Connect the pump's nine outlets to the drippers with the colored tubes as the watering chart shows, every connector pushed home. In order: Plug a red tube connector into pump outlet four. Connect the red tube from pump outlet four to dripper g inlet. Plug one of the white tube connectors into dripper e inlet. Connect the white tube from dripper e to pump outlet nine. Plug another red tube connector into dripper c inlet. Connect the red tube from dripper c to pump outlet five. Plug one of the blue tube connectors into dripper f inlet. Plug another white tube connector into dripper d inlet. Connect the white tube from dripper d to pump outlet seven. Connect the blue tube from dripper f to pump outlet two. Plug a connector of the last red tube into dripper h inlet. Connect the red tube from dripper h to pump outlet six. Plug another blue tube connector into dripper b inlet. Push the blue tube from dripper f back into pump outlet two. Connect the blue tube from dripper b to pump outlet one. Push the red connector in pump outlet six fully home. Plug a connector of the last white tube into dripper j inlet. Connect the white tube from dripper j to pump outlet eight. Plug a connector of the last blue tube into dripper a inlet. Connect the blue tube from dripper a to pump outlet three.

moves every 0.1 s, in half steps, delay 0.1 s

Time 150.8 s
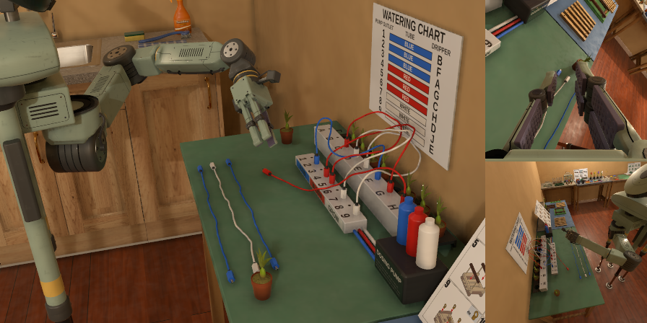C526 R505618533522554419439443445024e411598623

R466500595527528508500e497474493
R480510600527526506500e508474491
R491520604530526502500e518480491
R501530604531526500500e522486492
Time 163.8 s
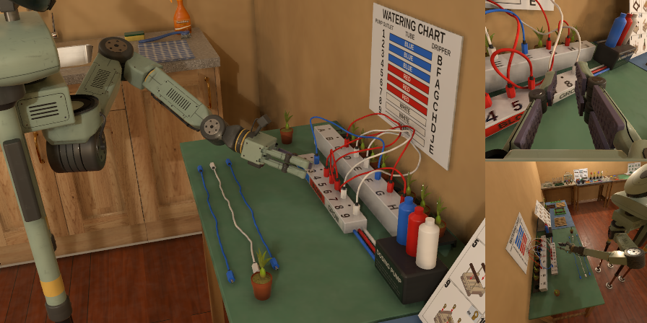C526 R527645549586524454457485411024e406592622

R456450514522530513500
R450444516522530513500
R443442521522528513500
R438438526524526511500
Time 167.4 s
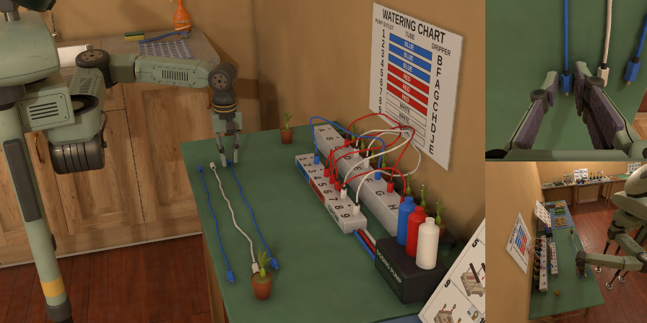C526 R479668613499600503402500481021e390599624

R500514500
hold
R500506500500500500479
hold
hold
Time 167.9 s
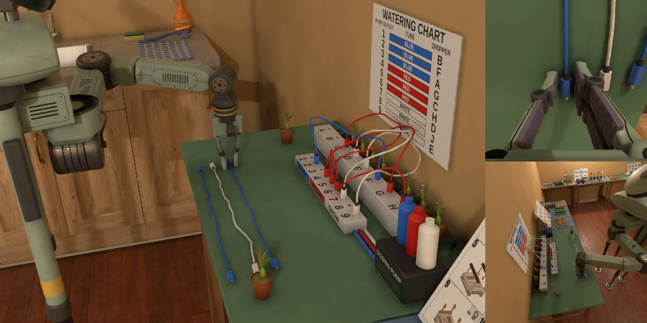C526 R479670613499600503402500481021e390600624

hold
hold
hold
hold
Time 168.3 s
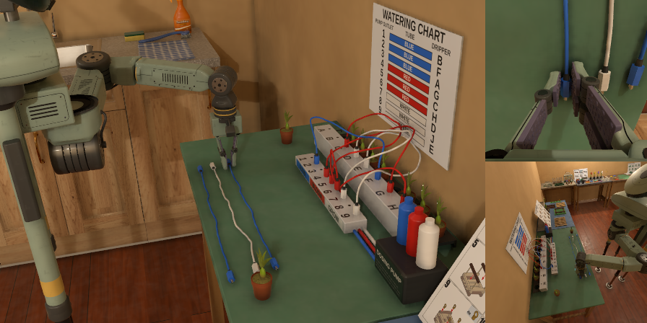C526 R479670613499600503402500481013e390601624

hold
hold
hold
R500492498485502495500
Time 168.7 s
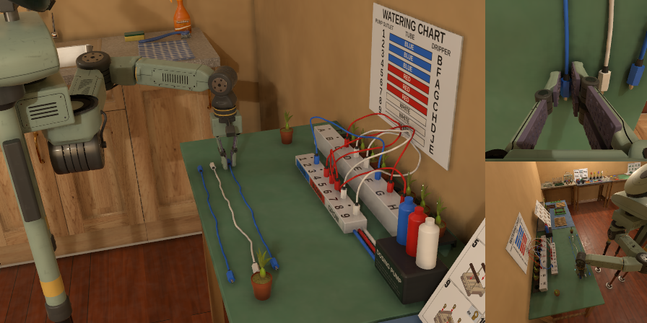C526 R479670613499600503402500481013e390600624

R499476496471504492500
R491462494463504490500
R488456489463502490500
R484448487463500490500
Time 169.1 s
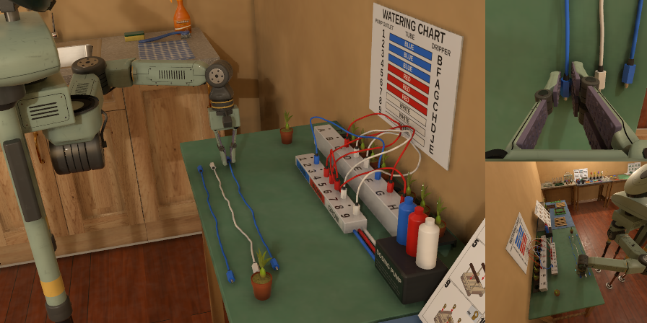C526 R478665612504599486401502483013e385605625

R483444484463498492500
R479436482463496492500
R478432479465494491500
R477426473465490491500
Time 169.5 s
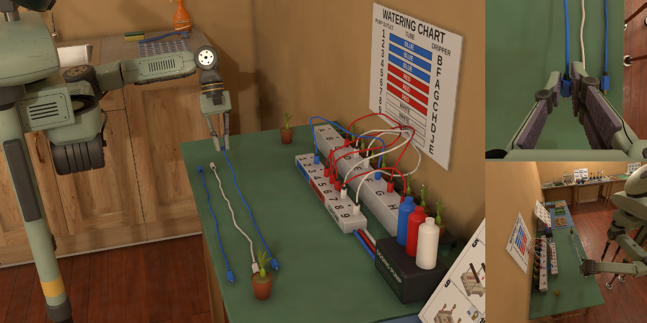C526 R475655609510592463402504482013e378610624

R480424469465488491500
R482420468465486491500
R487418465465484491500e469510492
R493420462469482490500e467502489
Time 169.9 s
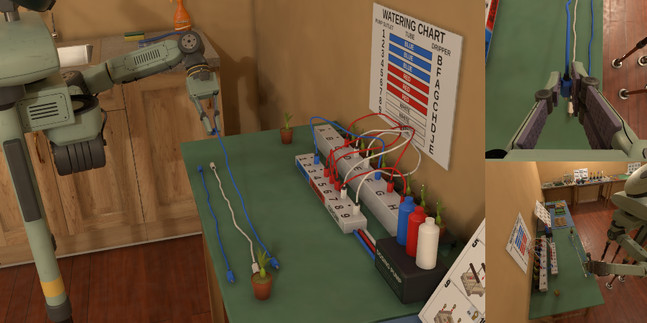C526 R470636602522577440404505471013e370613622

R501420457469480490500
R509426457472478488500
R517430458472476488500
R527436458474474487500
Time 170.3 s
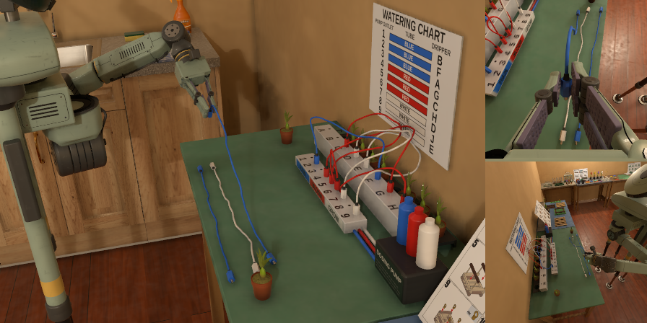C526 R470619594538561430410505456013e364614620

R537446460476472487500e479508492
R546456462477472485500e481506492
R554468466478472485500e489510496
R563480472480470486500
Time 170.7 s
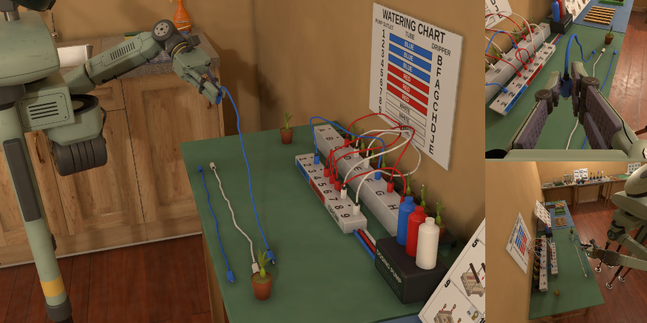C526 R477607585556544430421504439013e360615618

R570492477483468484500
R577508483483468484500
R577520493485468485500
R579534504485466485500
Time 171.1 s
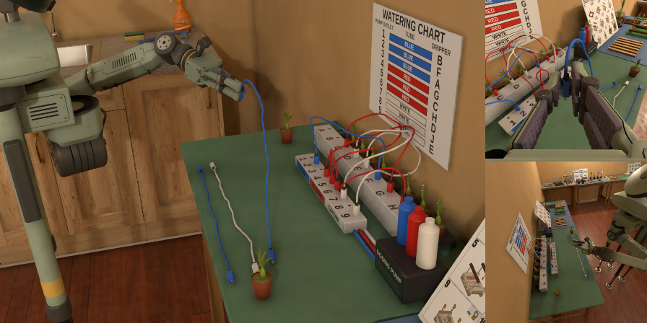C526 R490604580573530438435502424013e361617619

R577546512487466485500
R575558521489466485500
R569568530488466487500
R561574541490464488500
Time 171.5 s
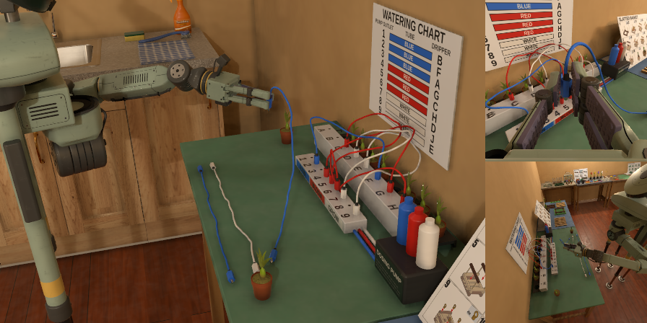C526 R508614583589513457457499410013e365618621

R552574547492462490500
R541576551495462493500
R530570553497462495500e549446508
R522564551498460500500e554448507
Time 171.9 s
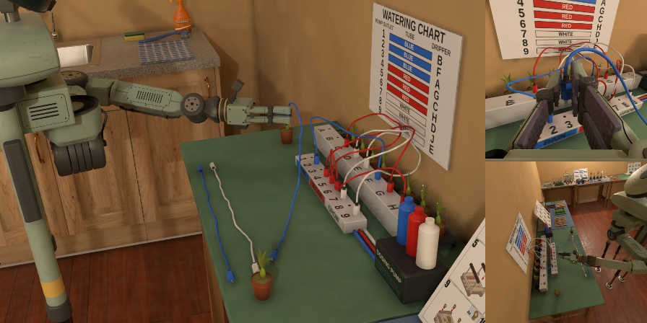C526 R520629592598503481481494402011e373611623

R517556546502460502500e562450504
R512544539504462503500e565452503
R510534533505462505500e569460500
R511528527507460506500e578466499
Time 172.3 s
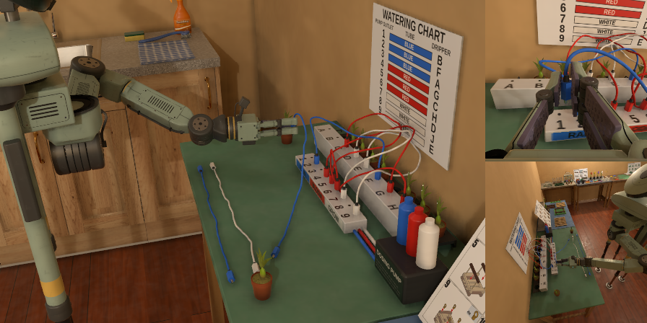C526 R524640602600503509509494401011e385602624

R516522522509464508500e578478497
R540514522507474506500e580492498
R566510528504484503500
R583510531502494502500
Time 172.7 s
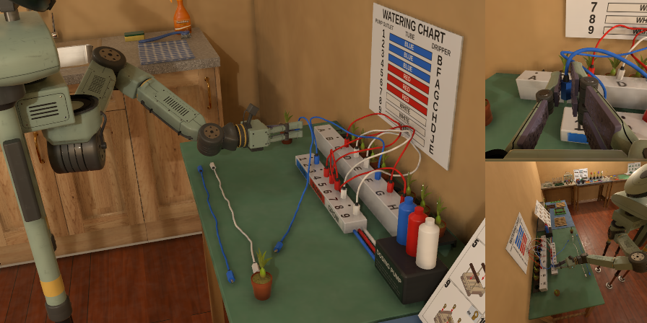C526 R529645608594505533533499406011e400598624

R589508532
R584506529
R572506527
R559504522
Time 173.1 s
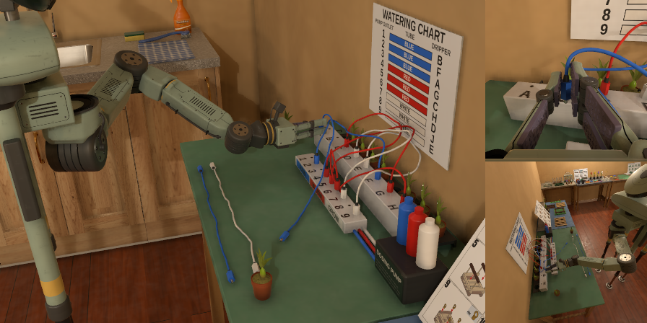C526 R547647615593506536536500407011e415602623

R545504517
R525502509
R510500502
hold
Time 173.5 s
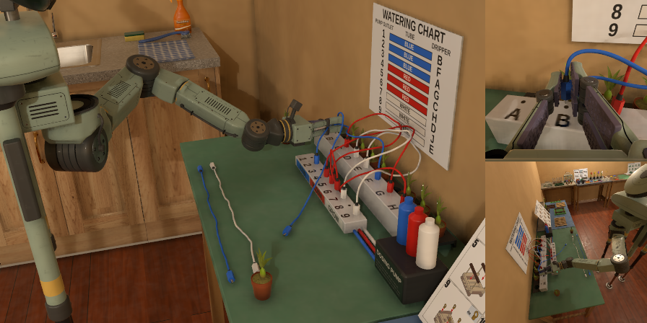C526 R556647619593506536536500407011e422605622

hold
hold
R498504491e507498497
R497508483e511500496
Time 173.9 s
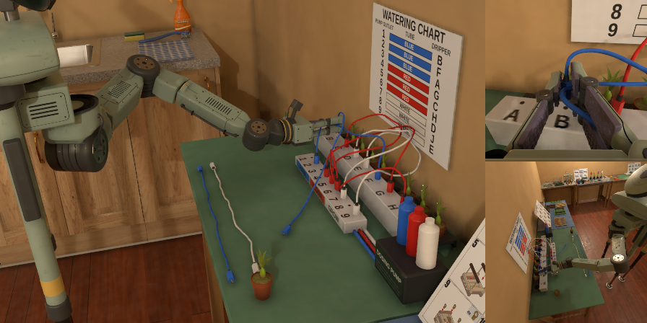C526 R557647619593506536536500407011e422605622

R499512485
R501514494
R500514498
R500512498
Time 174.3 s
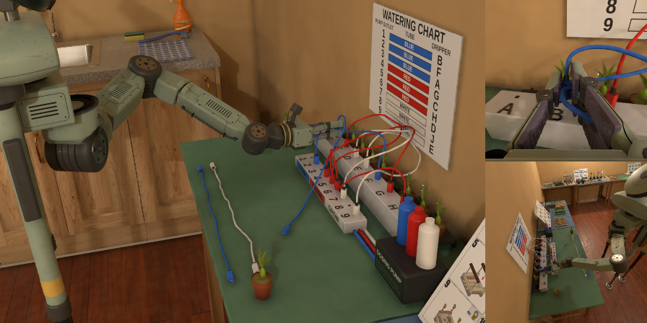C526 R556650616593506536536500407011e423606622

hold
hold
R500494500
R502488502
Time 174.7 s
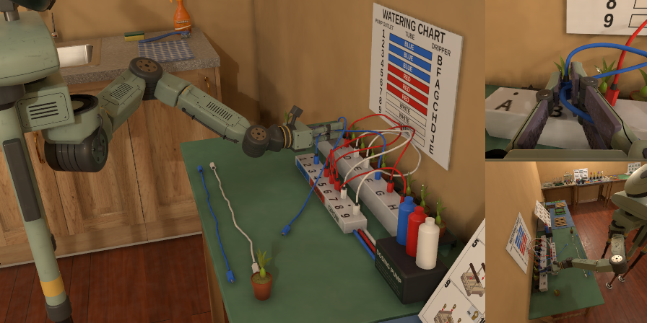C526 R556651616593506536536500407011e423607622

R502488511
R503496517
R501502515
R501506506
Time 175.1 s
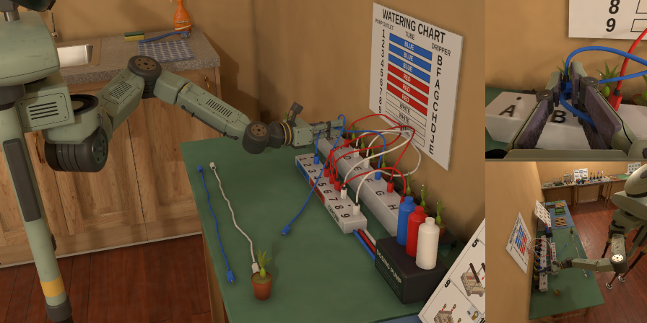C526 R557649618593506536536500407011e423606622

R500510500
R500514498
R500518500
R500524500
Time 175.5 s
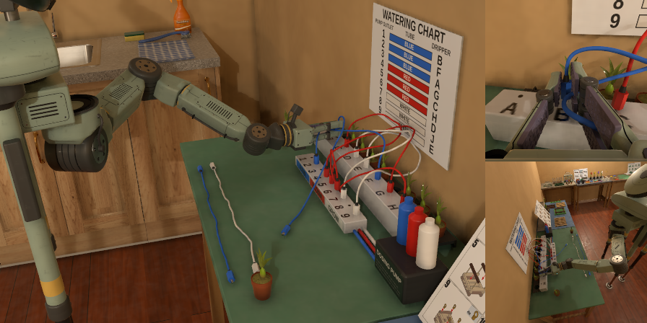C526 R557651619593506536536500407011e423607622

R500532500
R500540500
R500542500
hold
